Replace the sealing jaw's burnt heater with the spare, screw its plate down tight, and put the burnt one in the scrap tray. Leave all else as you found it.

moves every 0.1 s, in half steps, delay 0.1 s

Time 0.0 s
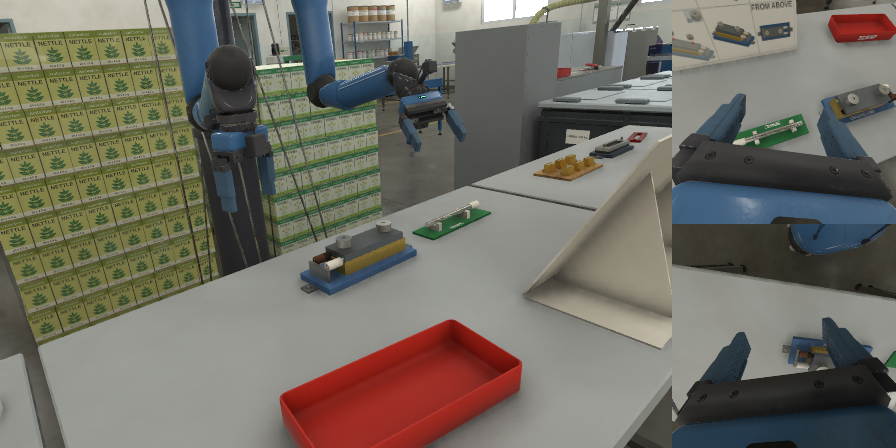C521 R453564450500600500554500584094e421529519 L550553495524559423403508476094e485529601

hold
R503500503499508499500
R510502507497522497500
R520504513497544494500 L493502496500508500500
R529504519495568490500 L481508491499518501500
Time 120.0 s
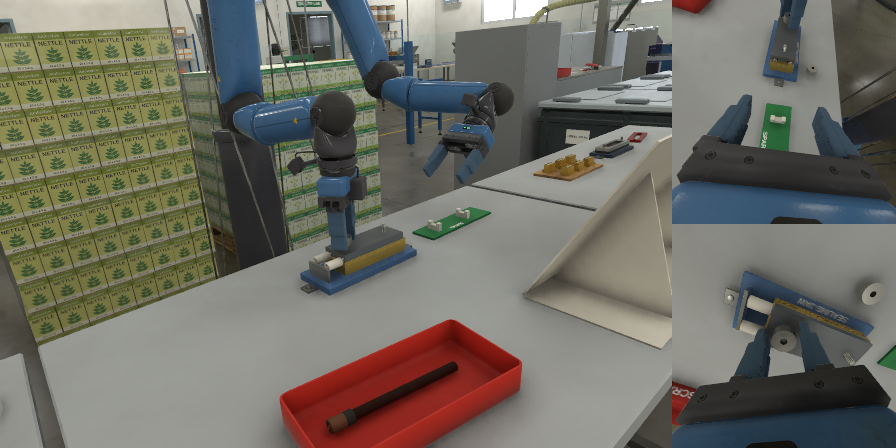C521 R495585442500600500522500597039e444529504 L549570488436558450438500578080e526523568

R500500500500390500500
R500498500500390500500
R500498500500390500500
R500500500500392500500
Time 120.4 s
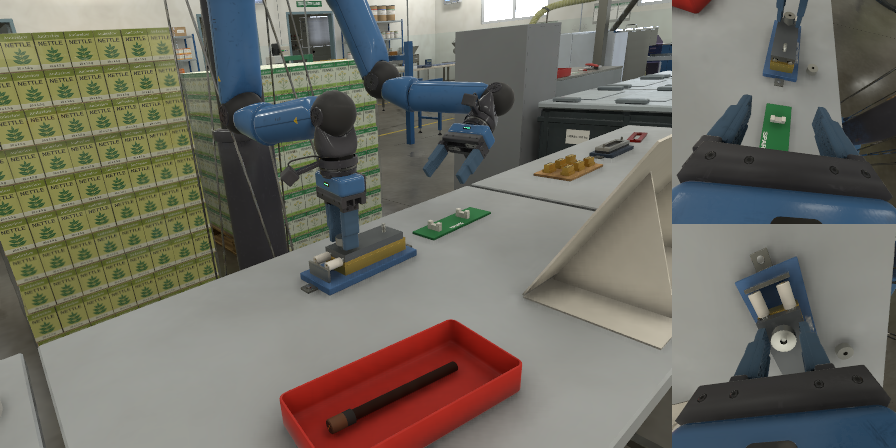C521 R495585442500600500443500582039e444529504 L549570488436558450438500578080e526523568

R500500500500392500500
R500500500500390500500
R500500500500390500500
R500500500500392500500
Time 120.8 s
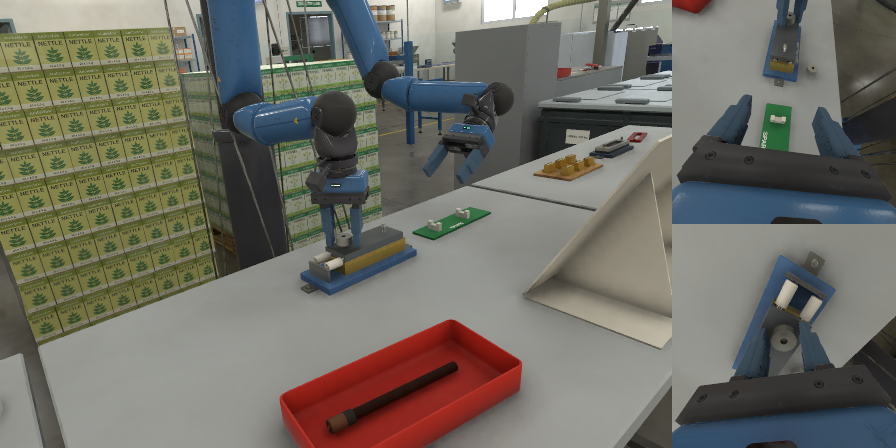C521 R495585442500600500401500512039e444529504 L549570488436558450438500578080e526523568

R498498501500398500481
R498498501500434500500
R500500500500474500500
hold
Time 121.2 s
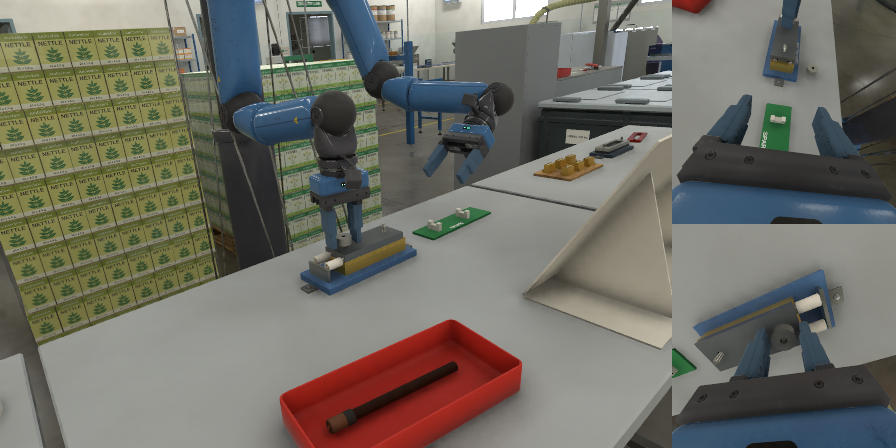C521 R495585442500600500411500454038e444529504 L549570488436558450438500578080e526523568

R500500500500498500500
hold
hold
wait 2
R500500500500546500500
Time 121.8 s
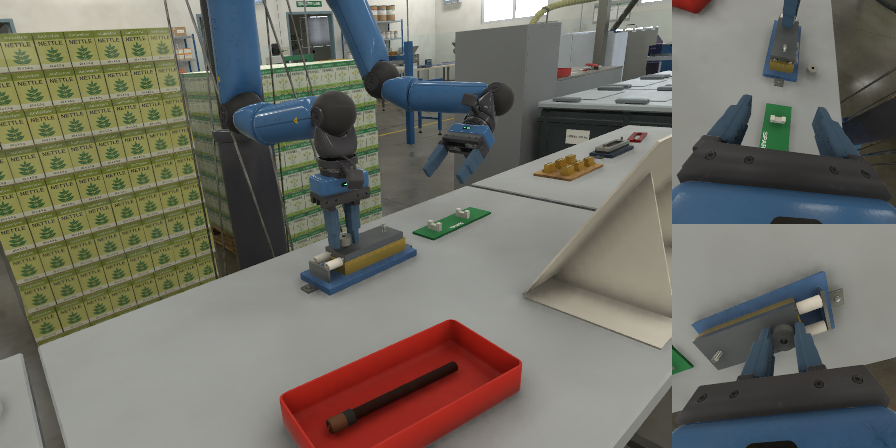C521 R495585442500600500412500452029e444529504 L549570488436558450438500578080e526523568

R500500500500594500500
R500500500499608498500
R500500500499608498500
R500500500500610500500
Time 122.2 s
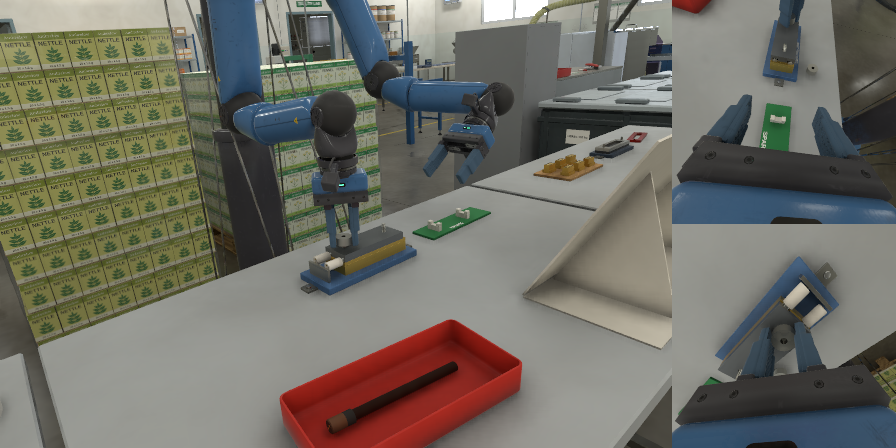C521 R495585442500600500400500506029e444529504 L549570488436558450438500578080e526523568

R500500500500610500500
R500500500500610500500
R498500501500610500500
R497500500499610498500
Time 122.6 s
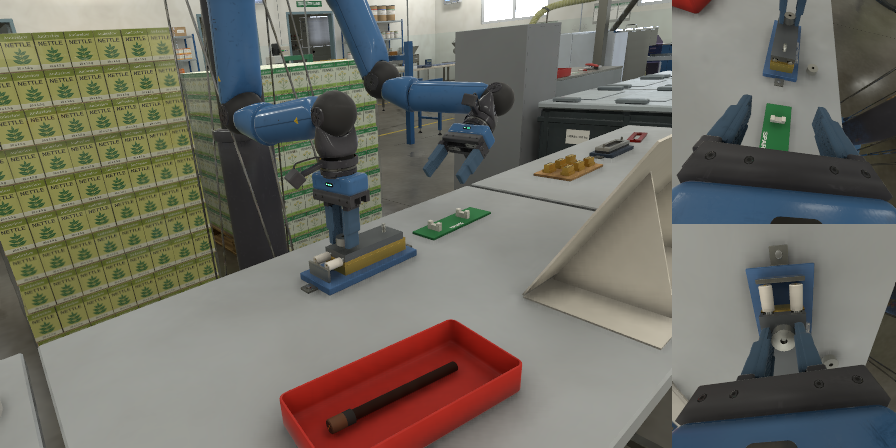C521 R495585442500600500437500578029e444529504 L549570488436558450438500578080e526523568

R498500501499610498500
R498500501500608500500
R498500501500608500500
R498500501500610500500
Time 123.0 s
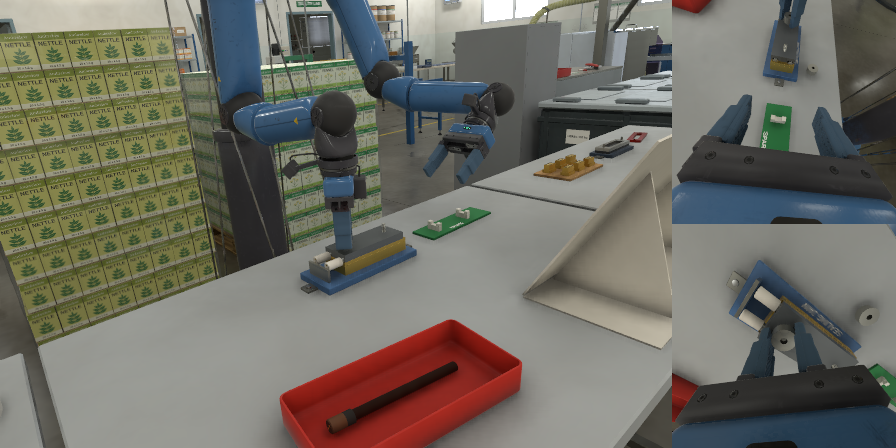C521 R495585442500600500515500599029e444529504 L549570488436558450438500578080e526523568

R498500501500610500500
R498500501500610500500
R498500501500610500500
R498500501500610500500
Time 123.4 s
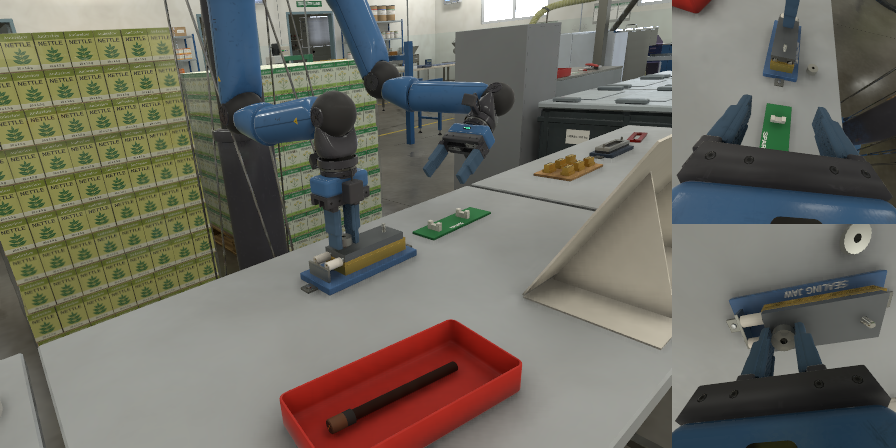C521 R495585442500600500584500554029e444529504 L549570488436558450438500578080e526523568

R498500501500610500500
R498500501500608500500
R498500501500608500500
R500500503500610500500
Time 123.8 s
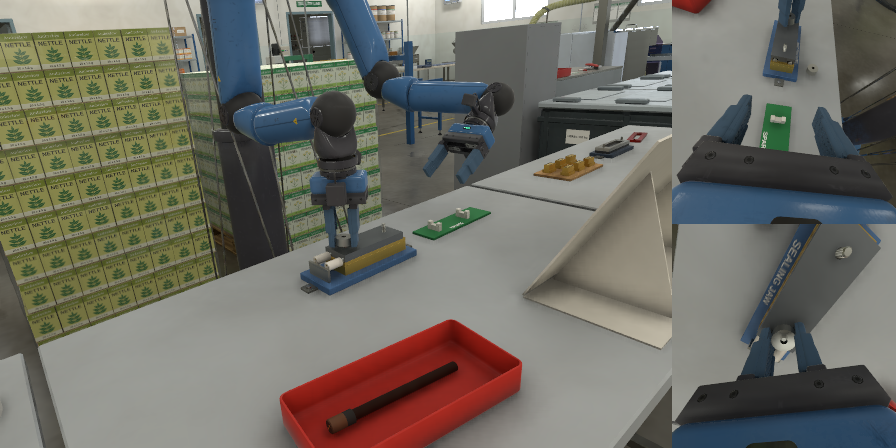C521 R495585442500600500597500474029e444529504 L549570488436558450438500578080e526523568

R500500503500610500500
R500500503500610500500
R500500503500610500500
R500500500500610500500
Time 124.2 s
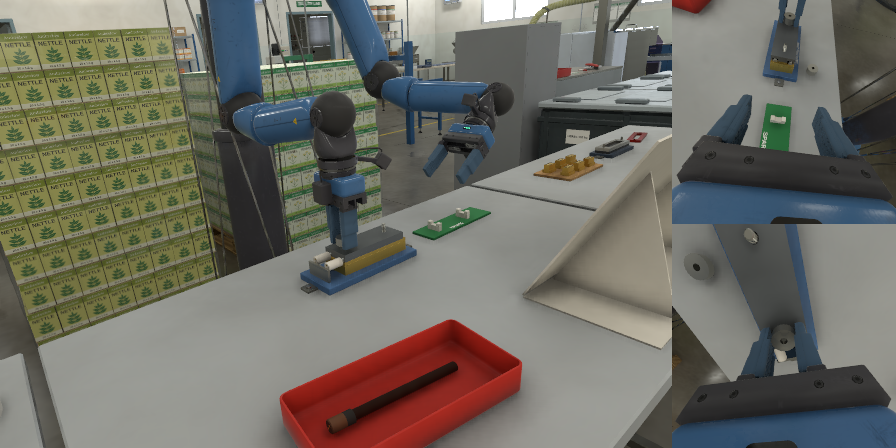C521 R494585442500600500546500411029e444529504 L549570488436559450438500578080e526523568

R500500500500608500500
R500500500500610500500
R500500500500602500510
R500500500500564500500
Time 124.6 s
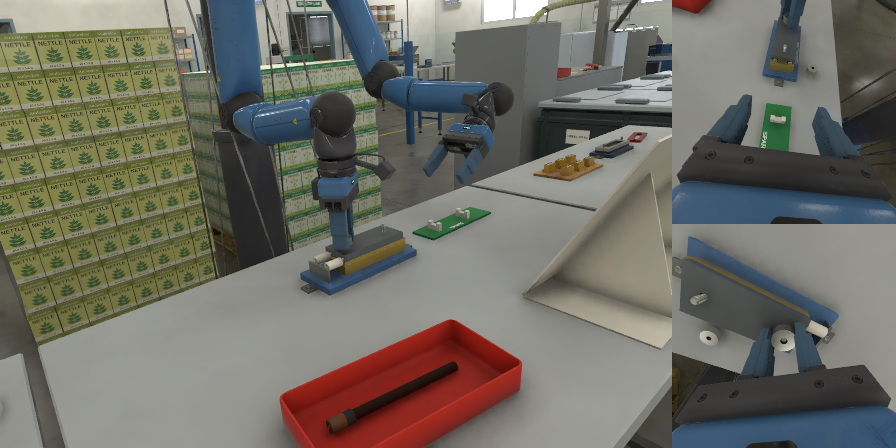C521 R494585442500600500465500406029e444529504 L549570488436558450438500578080e526523568

hold
hold
hold
hold
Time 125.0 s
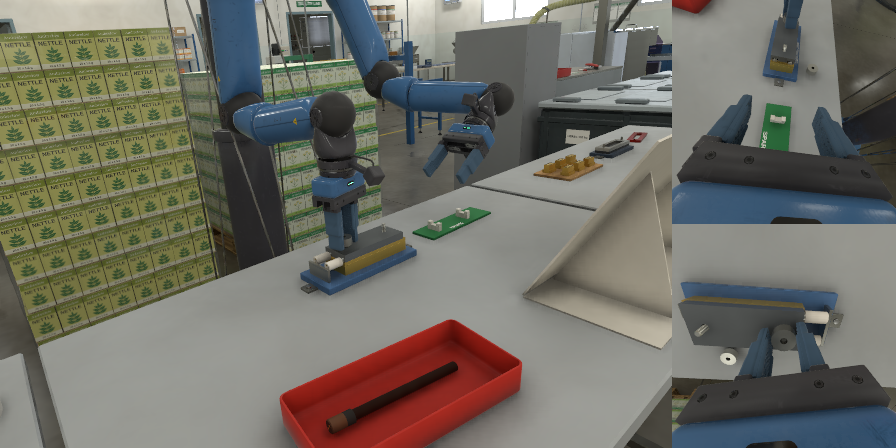C521 R494585442500600500440500420039e444529504 L549570488436558450438500578080e526523568

hold
hold
R500498500500454500500
R500498500500408500500
R500500500500392500500
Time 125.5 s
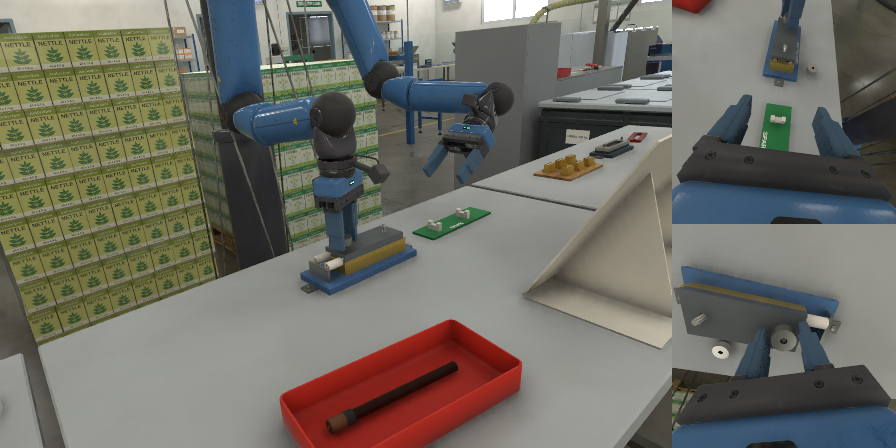C521 R495585442500600500461500408039e444529504 L549570488436558450438500578080e526523568

R500500500500392500500
R500500500500392500500
R500498500500392500500
R498498501500390500500
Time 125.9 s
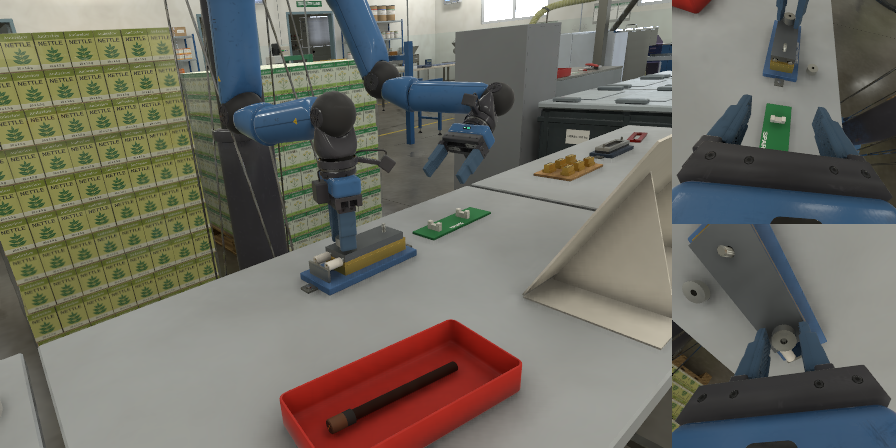C521 R495585442500600500541500409039e444529504 L549570488436558450438500578080e526523568

R498500501500390500500
R500500500500392500500
R500500500500392500500
R500500500500392500500
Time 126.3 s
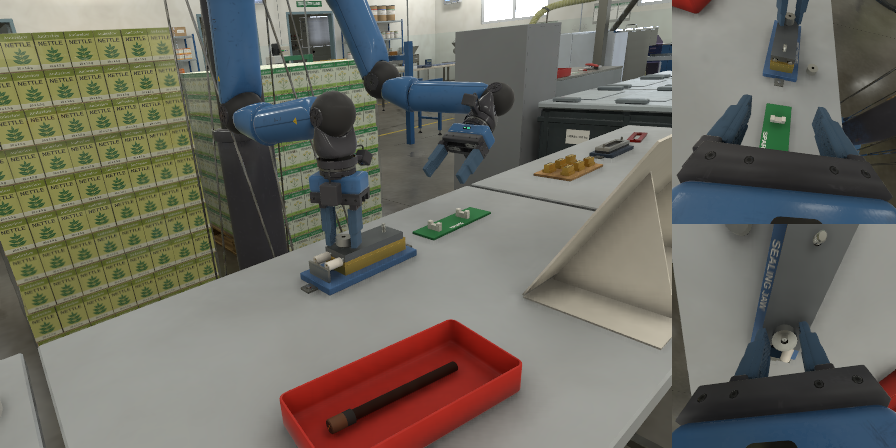C521 R495585442500600500595500469039e444529504 L549570488436558450438500578080e526523568

R500500500500392500500
R500500500500392500500
R500500500500392500500
R500498500500390500500
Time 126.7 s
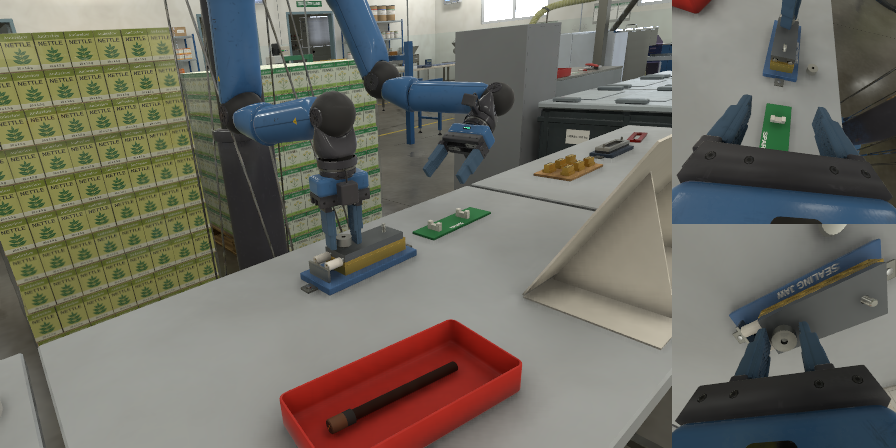C521 R495585442500600500587500549039e444529504 L549570488436558450438500578080e526523568

R500498500500390500500
R500500500498392501500
R498500501498392501500
R498500501500392500500
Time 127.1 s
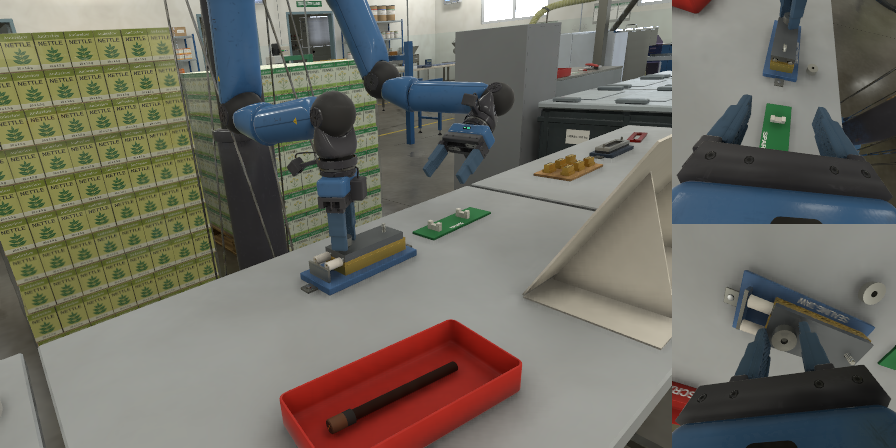C521 R495585442500600500522500598039e444529504 L549570488436558450438500578080e526523568

R500500500500392500500
R500500500500392500500
R500500500500390500500
R500498500500390500500
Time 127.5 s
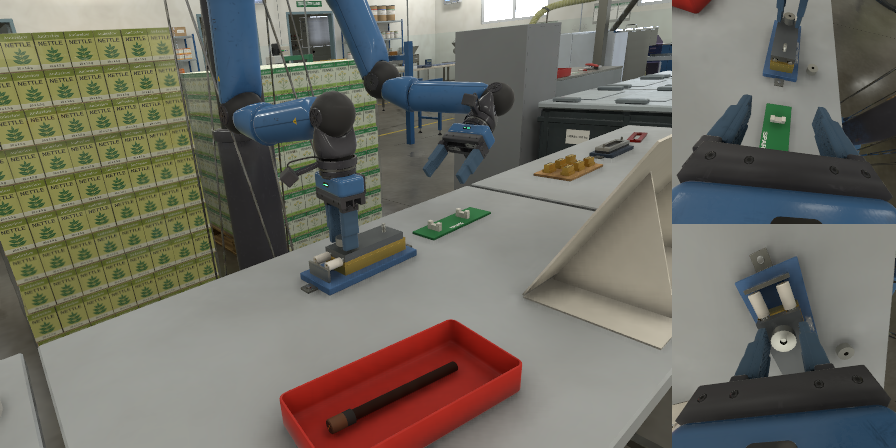C521 R494585442500600500443500582039e444529504 L549570488436558450438500578080e526523568

R500498500498392501500
R500500500498392501500
R498500501500392500500
R500500500500392500500
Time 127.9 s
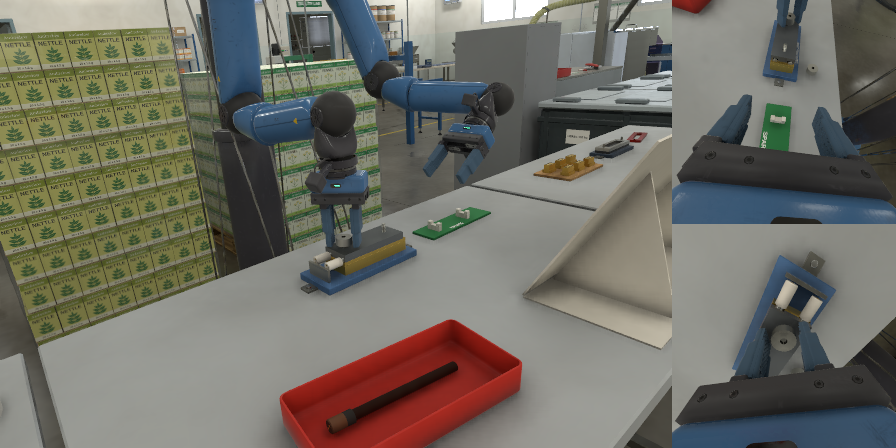C521 R495585442500600500401500513039e444529504 L549570488436558450438500578080e526523568

R500500500500398500481
R500500500500434500500
R500498500500474500500
hold
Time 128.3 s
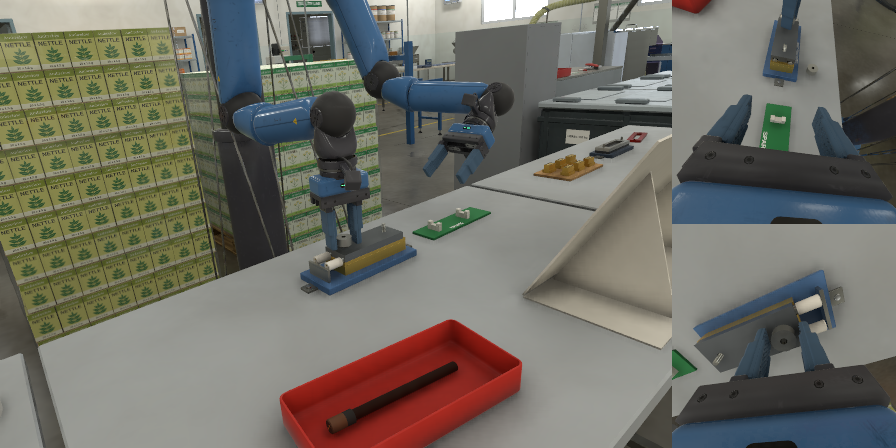C521 R495585442500600500411500454038e444529504 L549570488436558450438500578080e526523568

R500500500500498500500
hold
hold
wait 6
R500500500500546500500
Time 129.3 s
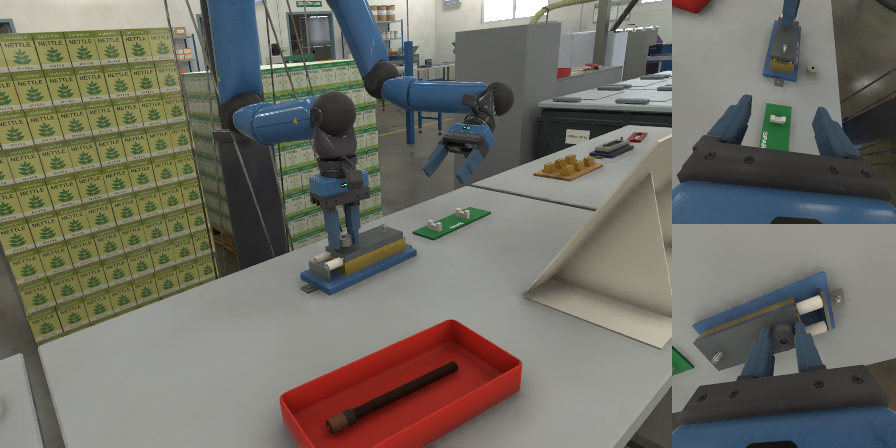C521 R495585442500600500412500453029e444529504 L549570488436558450438500578080e526523568

R500500500500594500500
R499500498500608500500
R499500498500608500500
R499500498500610500500
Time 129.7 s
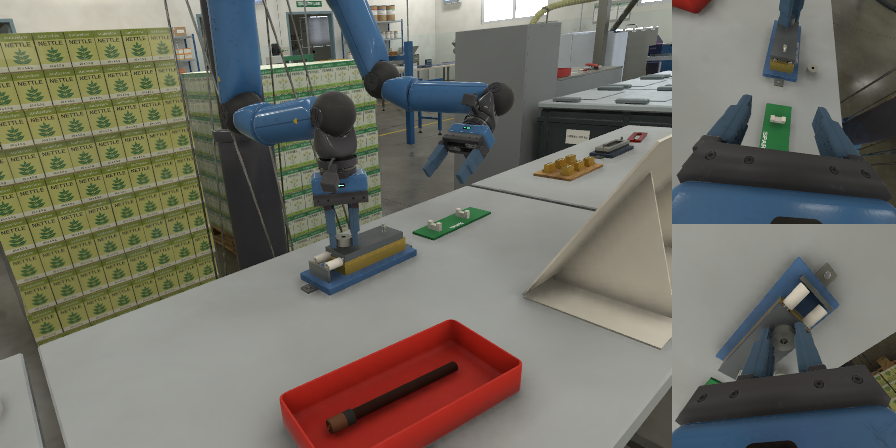C521 R495585442500600500400500506029e444529504 L549570488436558450438500578080e526523568

R500500500500610500500
R500500500500610500500
R499500498500610500500
R499500498500610500500
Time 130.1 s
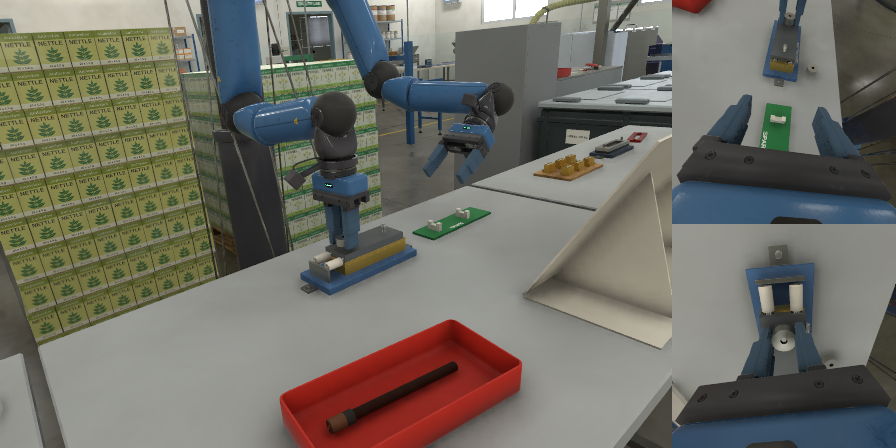C521 R495585442500600500438500578029e444529504 L549570488436558450438500578080e526523568

R499500498500610500500
R499500498500610500500
R499500498500610500500
R498500501500610500500
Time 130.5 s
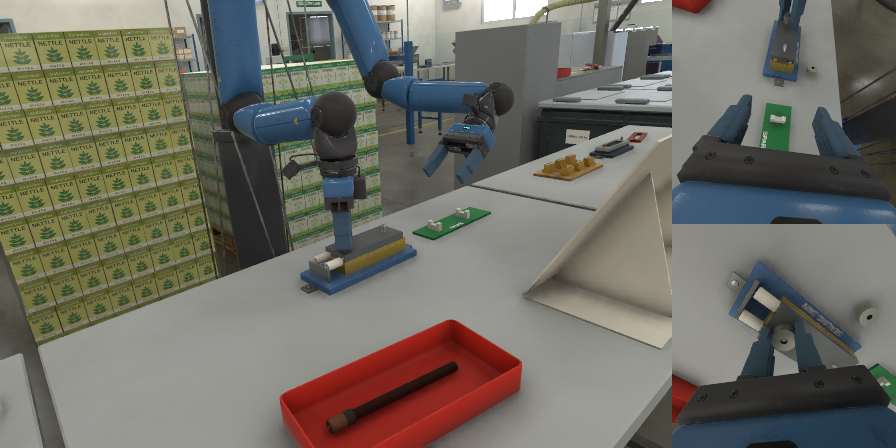C521 R495585442500600500516500599029e444529504 L549570488436558450438500578080e526523568

R498500501500608500500
R498500501500608500500
R498500501500610500500
R498500501500610500500
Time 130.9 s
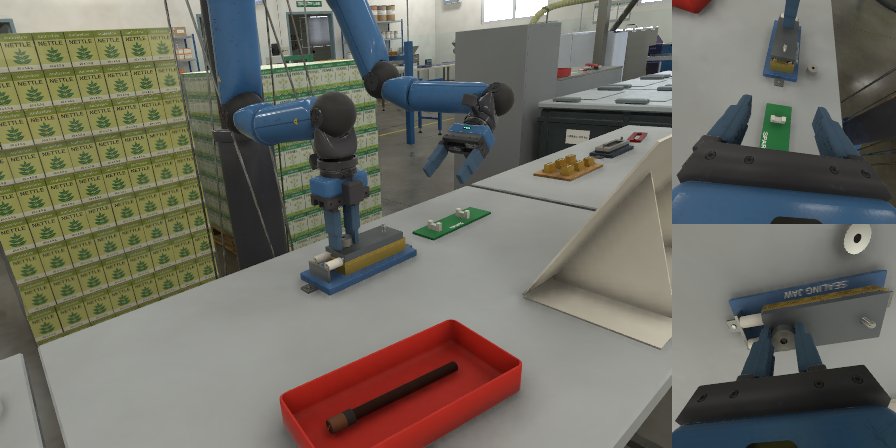C521 R495585442500600500584500554029e444529504 L549570488436558450438500578080e526523568

R500500500500608500500
R500500500500610500500
R500500500500610500500
R500500500500610500500
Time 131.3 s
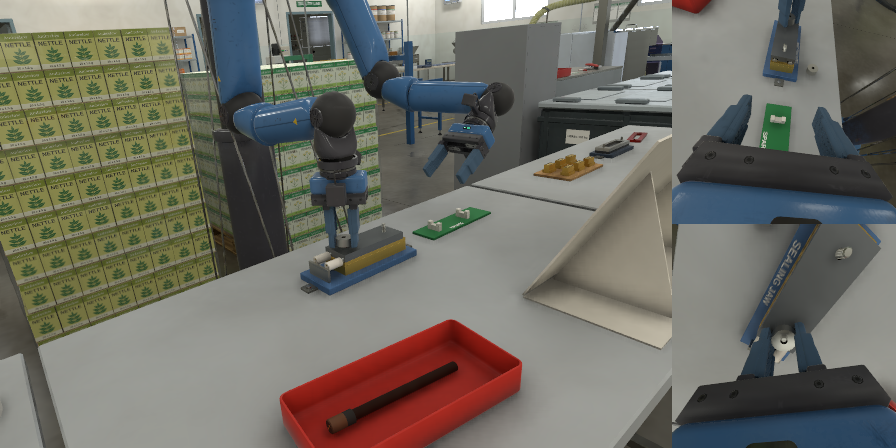C521 R495585442500600500596500474029e444529504 L549570488436558450438500578080e526523568

R500500500500608500500
R500500500500610500500
R500500500500610500500
R500500500500610500500
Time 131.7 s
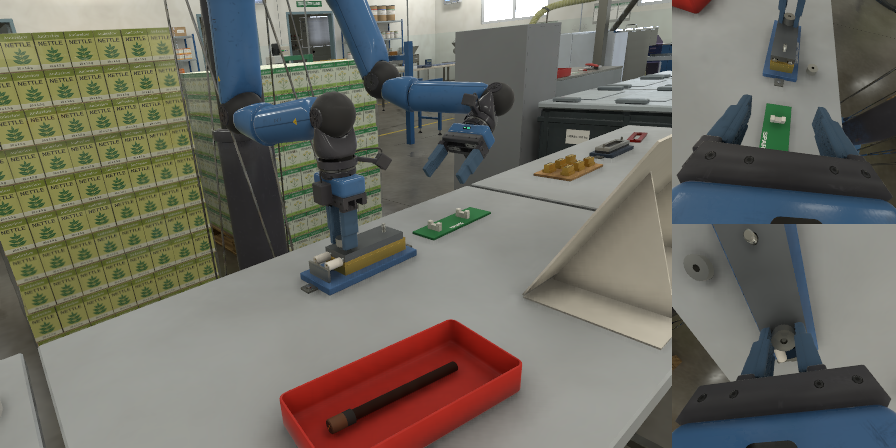C521 R495586442500600500545500411029e444529504 L549570488436558450438500578080e526523568

R500500500500610500500
R500500500500610500500
R500500500500600500510
R500500500500562500500
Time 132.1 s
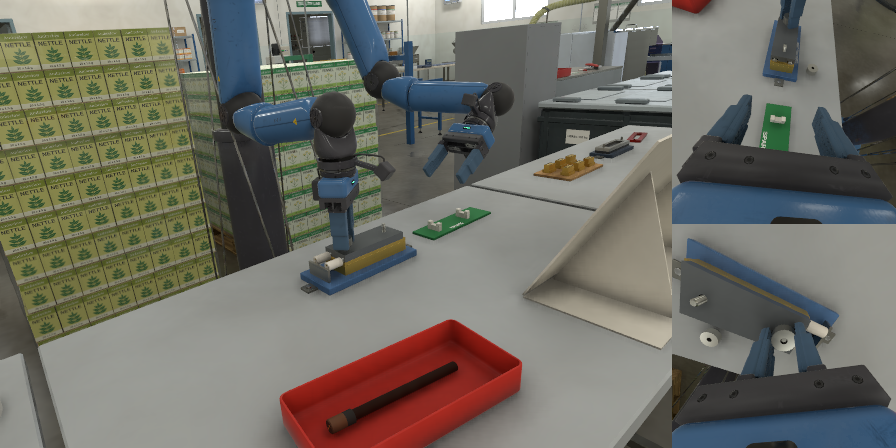C521 R495586442500600500464500407029e444529504 L549570488436558450438500578080e526523568

R500500500500522500500
hold
hold
hold
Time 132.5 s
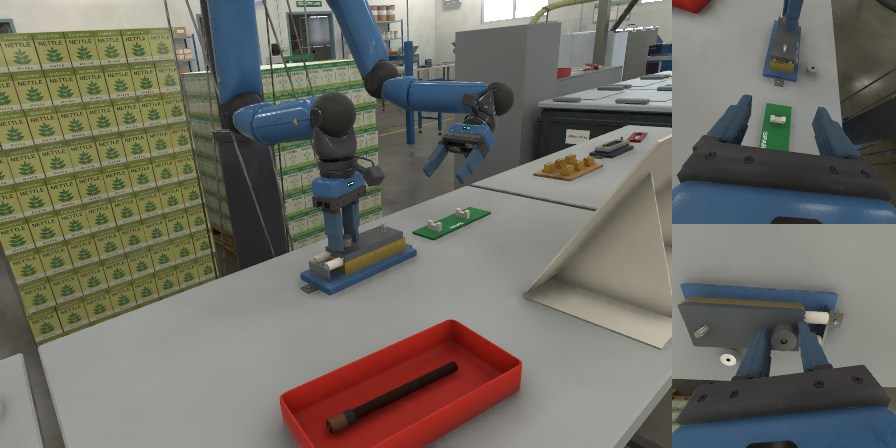C521 R495586442500600500439500421039e444529504 L549570488436558450438500578080e526523568

hold
hold
R500500500500454500500
R500500500500408500500
R498500501500392500500
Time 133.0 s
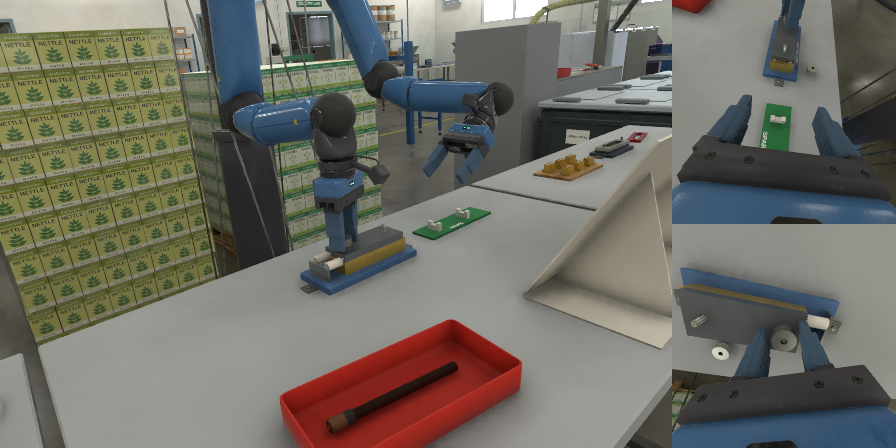C521 R495586442500600500460500408039e444529504 L549570488436558450438500578080e526523568

R498500501500390500500
R500500500500392500500
R500500500500392500500
R500498500500390500500
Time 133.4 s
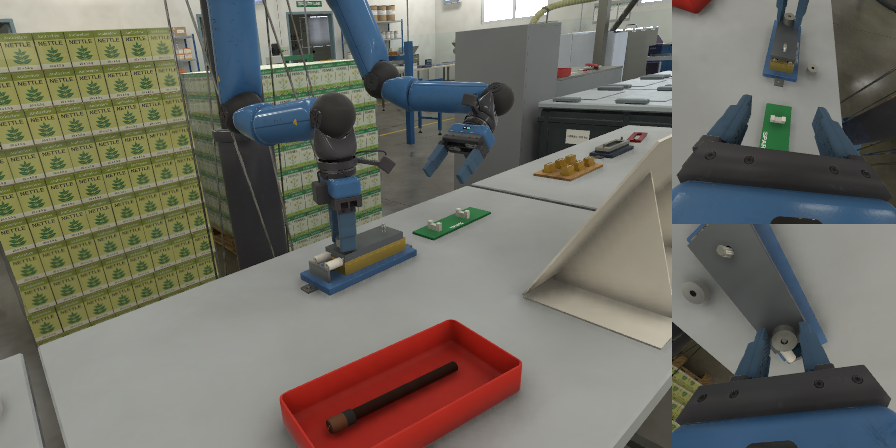C521 R495586442500600500541500409039e444529504 L549570488436558450438500578080e526523568

R500498500500390500500
R500500500500392500500
R500500500500392500500
R500500500500392500500
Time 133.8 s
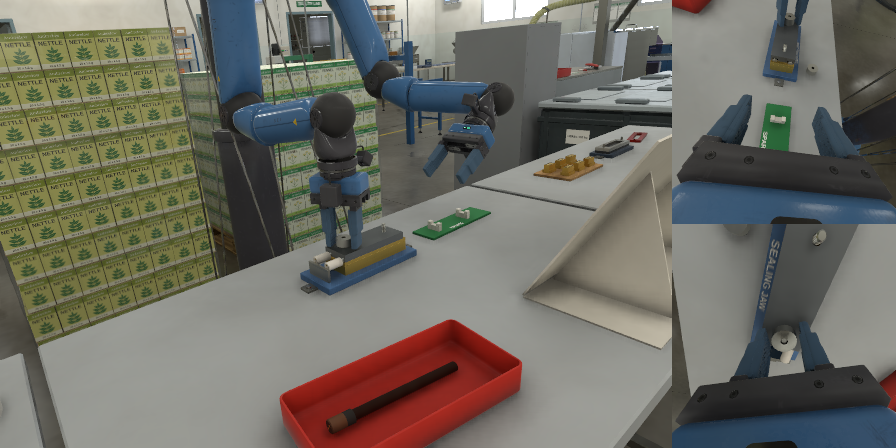C521 R495586442500600500595500469039e444529504 L549570488436558450438500578080e526523568

R500500500500390500500
R498500501498390501500
R497498500498392501500
R500498500500392500500
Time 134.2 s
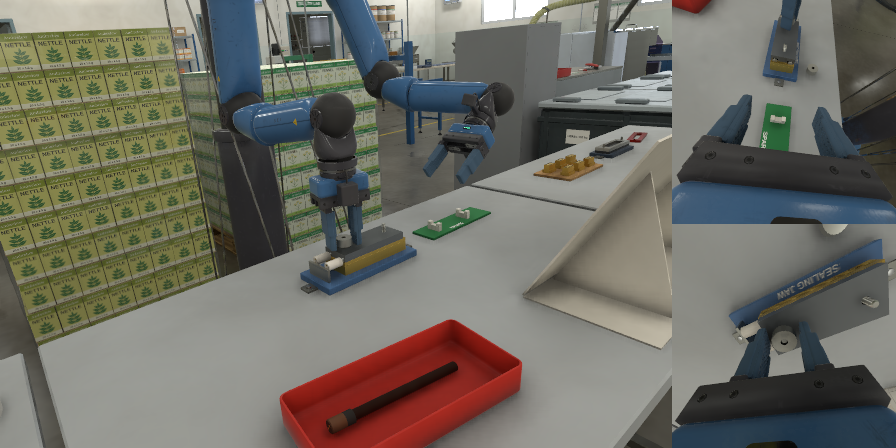C521 R494586442500600500587500550039e444529504 L549570488436558450438500578080e526523568

R500500500500392500500
R500500500501390502500
R500500500501390502500
R500500500500390500500
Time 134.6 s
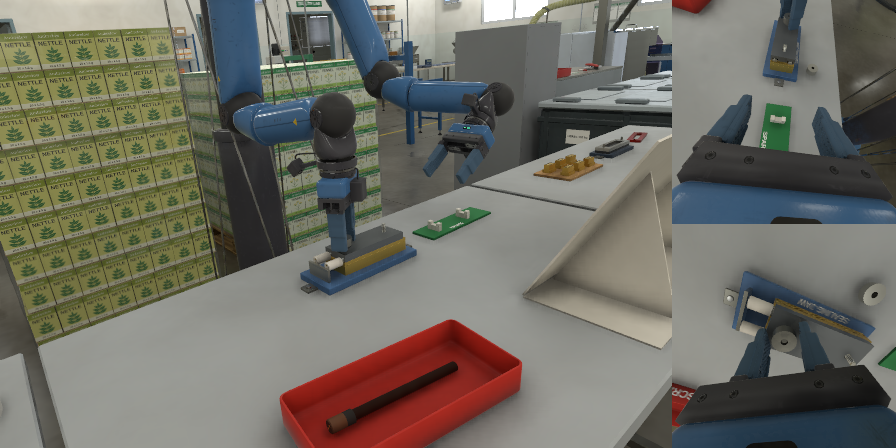C521 R494586442500600500522500598039e444529504 L549570488436558450438500578080e526523568

R500500500500392500500
R500498500500392500500
R500498500500390500500
R500500500500390500500
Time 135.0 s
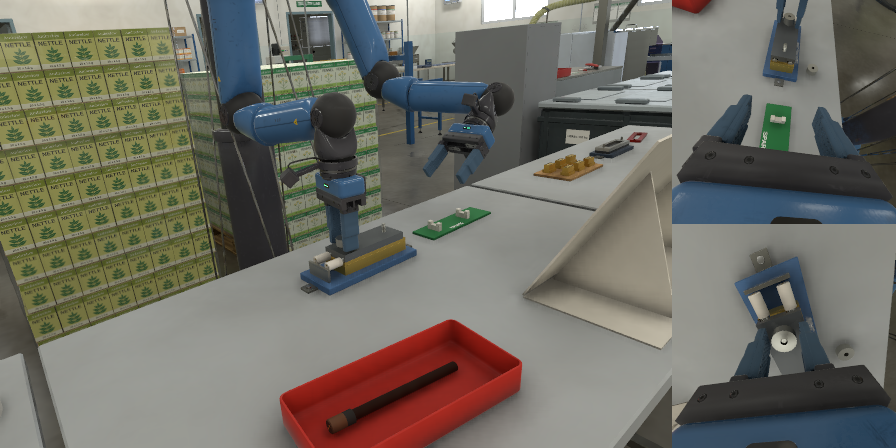C521 R495586442500600500442500582039e444529504 L549570488436558450438500578080e526523568

R500500500500392500500
R500500500500392500500
R500500500500390500500
R498500501500390500500
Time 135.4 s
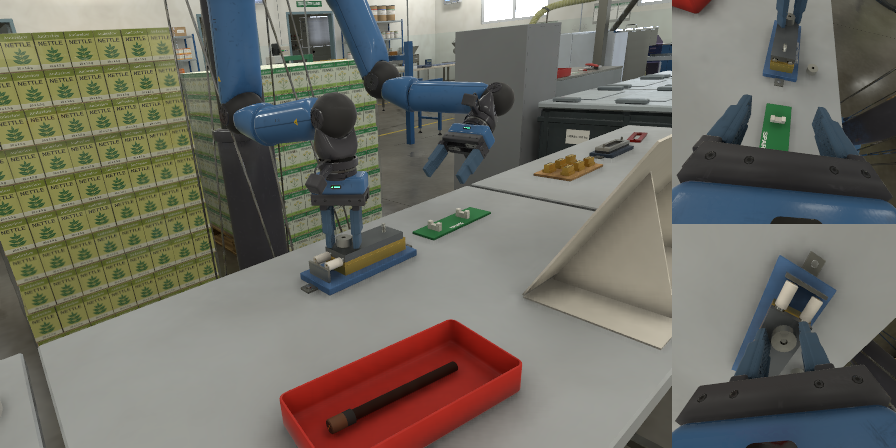C521 R495586442500600500401500512039e444529504 L549570488436558450438500578080e526523568

R498498501499400498481
R500498500499436498500
R500500500500474500500
R500500500500492500500
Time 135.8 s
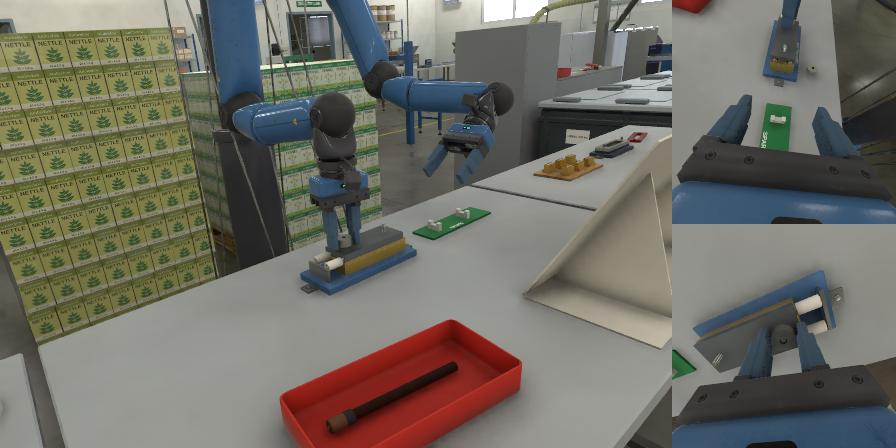C521 R495586442500600500411500454030e444529504 L549570488436558450438500578080e526523568

hold
hold
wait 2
R500500500500546500500
R500500500500594500500
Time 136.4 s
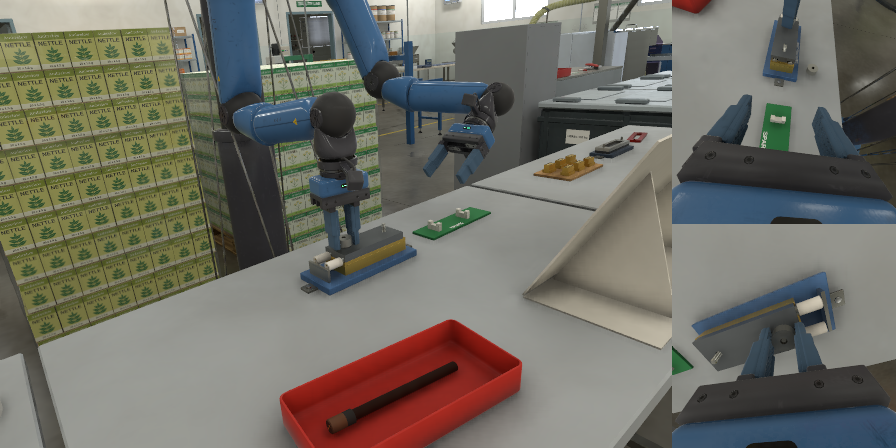C521 R495586442500600500412500452029e444529504 L549570488436558450438500578080e526523568

R499500498500608500500
R497500500500608500500
R497500500500610500500
R497500500500610500500
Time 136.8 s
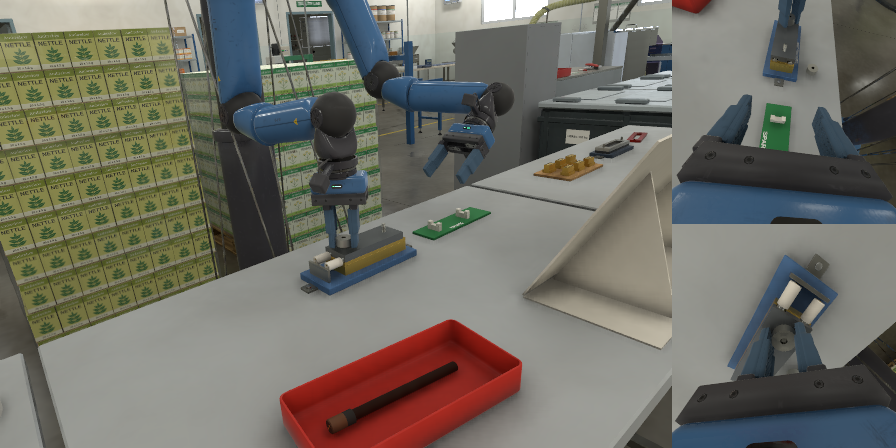C521 R495586442500600500403500526029e444529504 L549570488436558450438500578080e526523568

R497500500500610500500
R497500500500610500500
R497500500500610500500
R497500500499610498500
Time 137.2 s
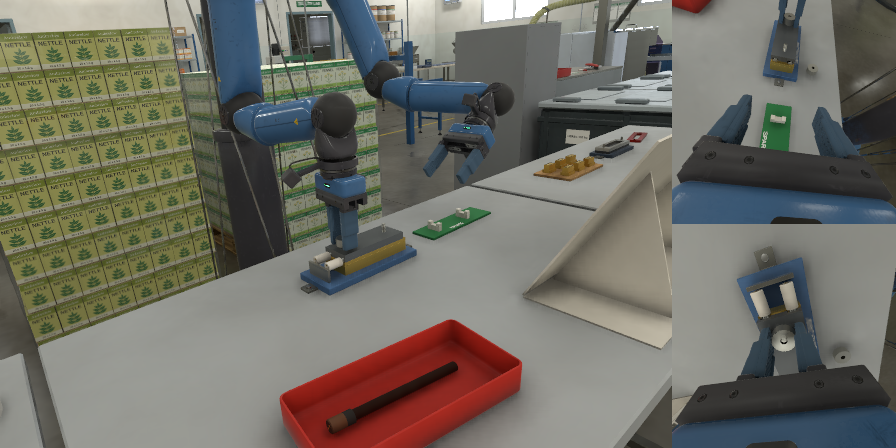C521 R495586442500600500455500589029e444529504 L549570488436558450438500578080e526523568

R497500500499610498500
R497500500500610500500
R497500500500610500500
R498500501500610500500
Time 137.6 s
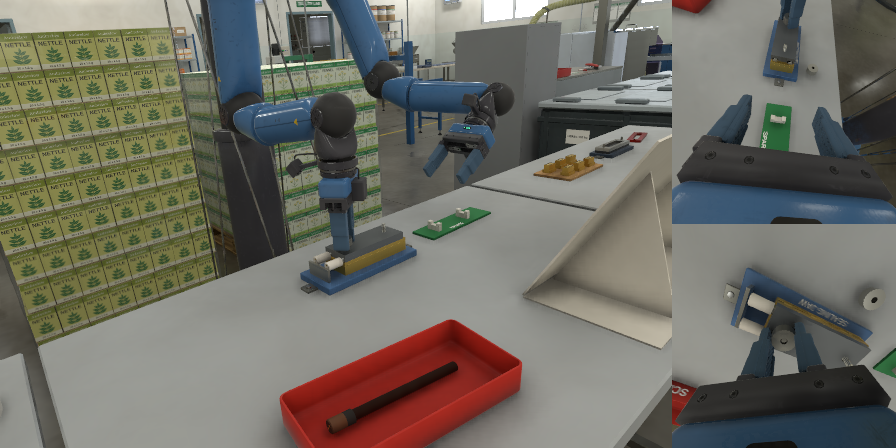C521 R495586442500600500536500593029e444529504 L549570488436558450438500578080e526523568

R498500501500608500500
R498500501500608500500
R497500500500610500500
R498500501500610500500
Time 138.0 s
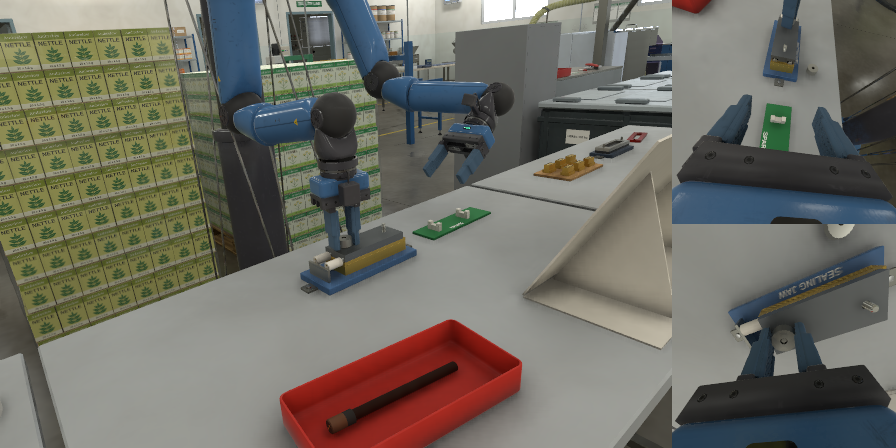C521 R495586442500600500593500536029e444529504 L549570488436558450438500578080e526523568

R498500501500610500500
R498500501500610500500
R498500501500610500500
R498500501500610500500
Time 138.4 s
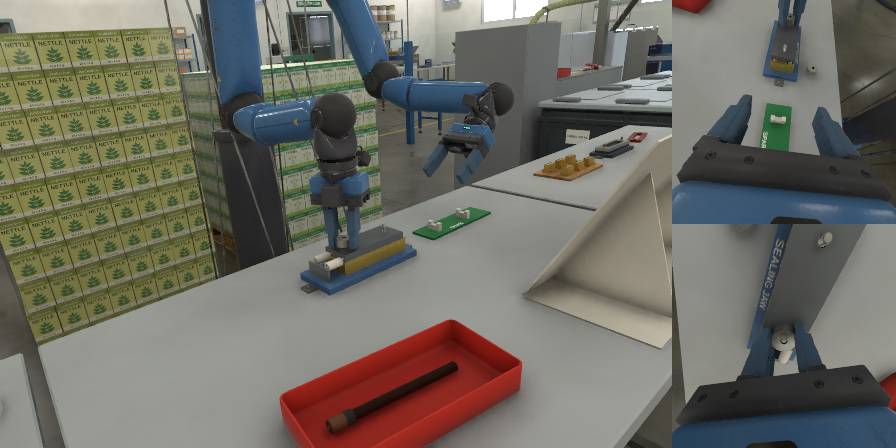C521 R495586442500600500589500455029e444529504 L549570488436558450438500578080e526523568

R498500501500608500500
R498500501500610500500
R498500501500610500500
R498500501500608500500
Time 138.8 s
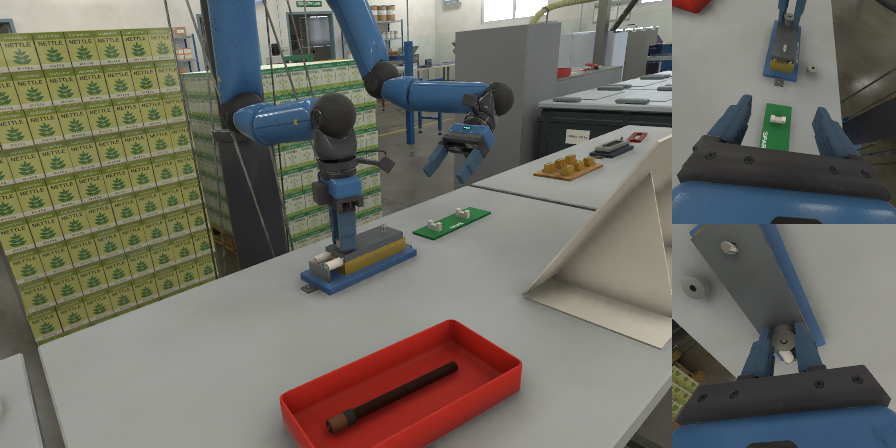C521 R495586442500600500526500403029e444529504 L549570488436558450438500578080e526523568

R500500500500610500500
R500500500500602500510
R500500500500562500500
R500500500500522500500
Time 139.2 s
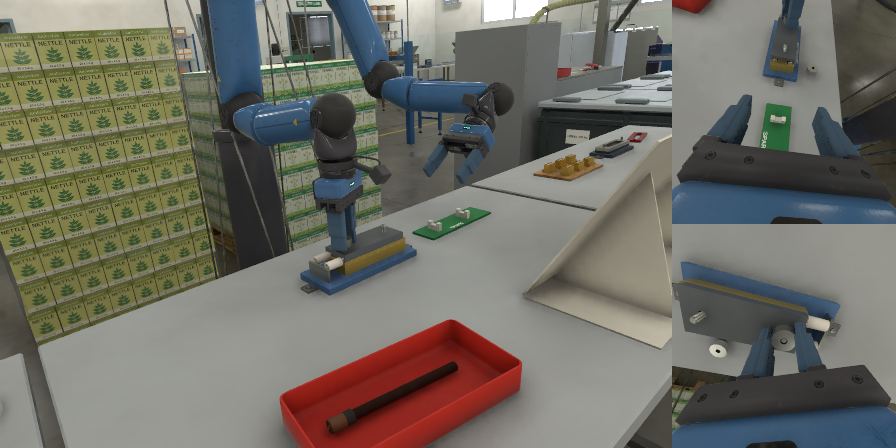C521 R495586442500600500448500415029e444529504 L549570488436558450438500578080e526523568

hold
hold
hold
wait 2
R500500500500456500500
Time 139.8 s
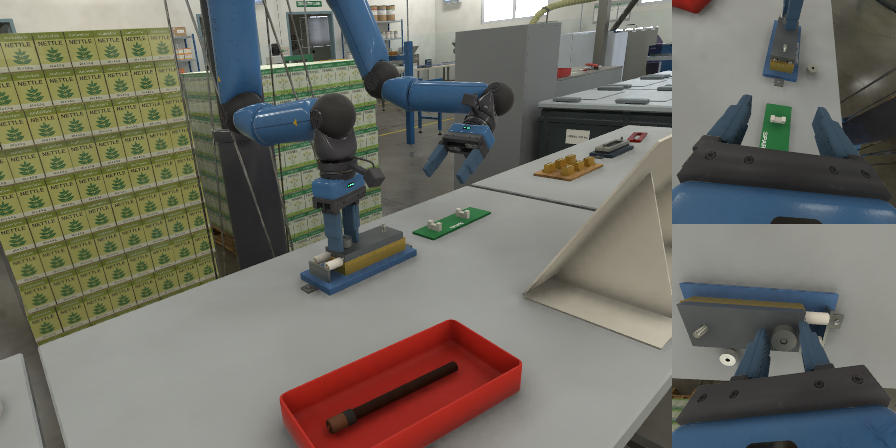C521 R495586442500600500440500420039e444529504 L549570488436558450438500578080e526523568

R498500501500412500500
R498498501500400500500
R500498500500398500500
R500500500500398500500
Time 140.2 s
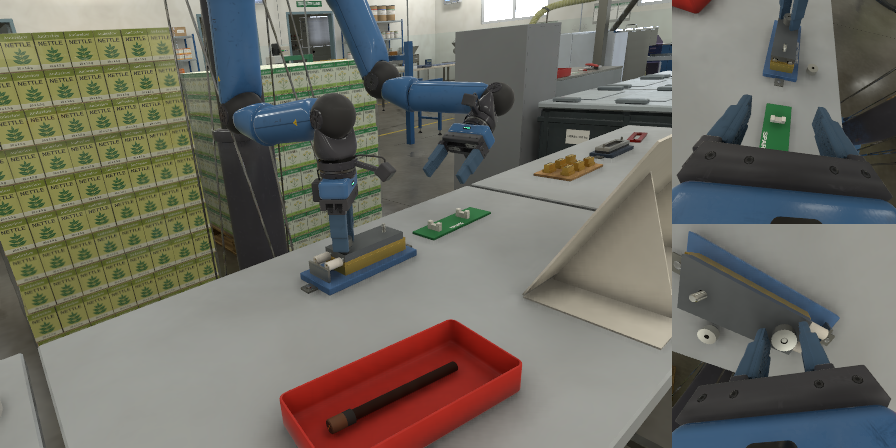C521 R494586442500600500487500401039e444529504 L549570488436558450438500578080e526523568

R500500500500398500500
R500500500500398500500
R500500500500398500500
R500500500500398500500
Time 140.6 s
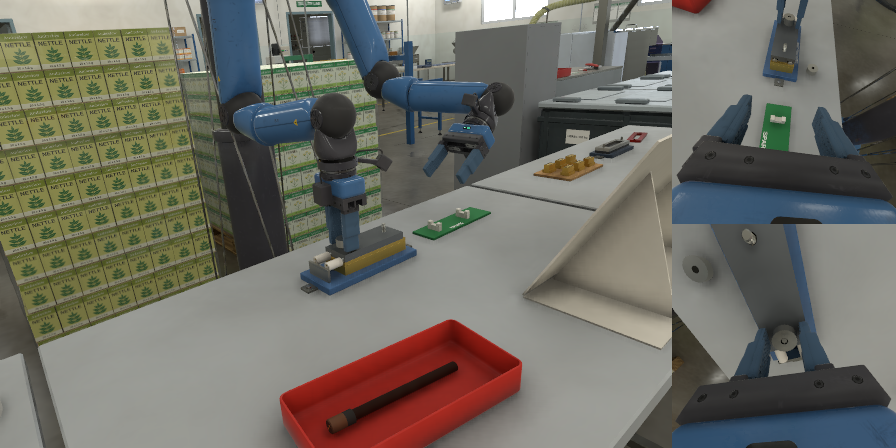C521 R495586442500600500561500421039e444529504 L549570488436558450438500578080e526523568

R500498500500398500500
R498498501500398500500
R498500501500398500500
R499500498500398500500
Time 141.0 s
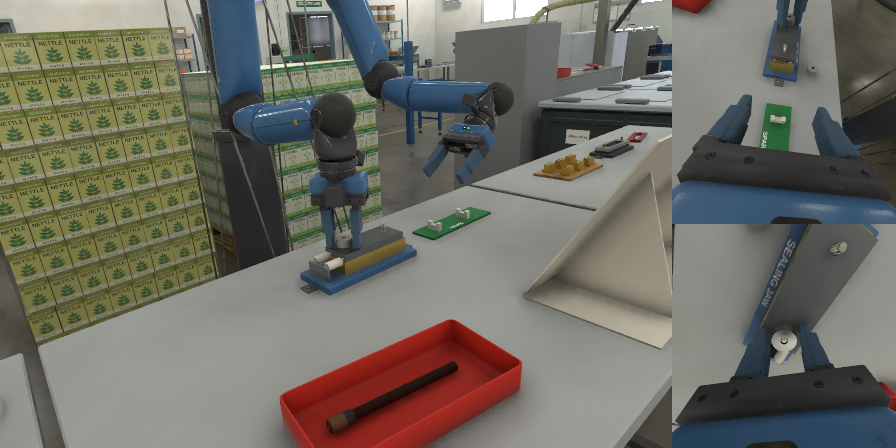C521 R494586442500600500599500487039e444529504 L549570488436558450438500578080e526523568

R500500500500398500500
R500500500500396500500
R500500500500404500481
R500500500500438500500
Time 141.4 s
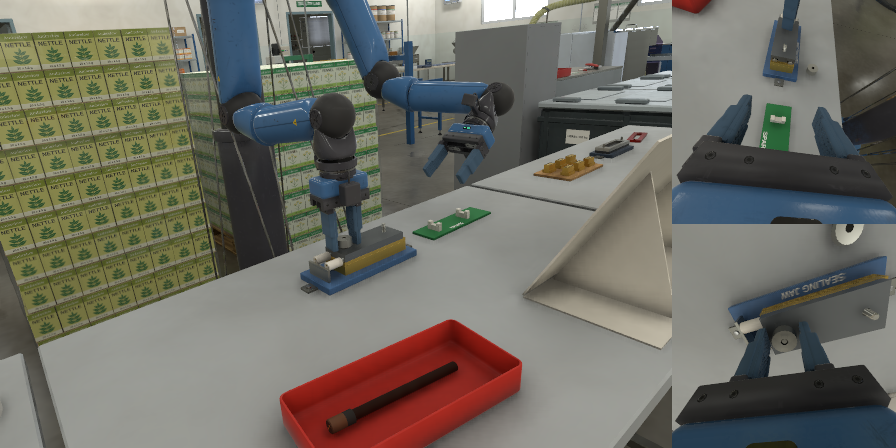C521 R494586442500600500579500561039e444529504 L549570488436558450438500578080e526523568

R500498500500474500500
hold
hold
hold
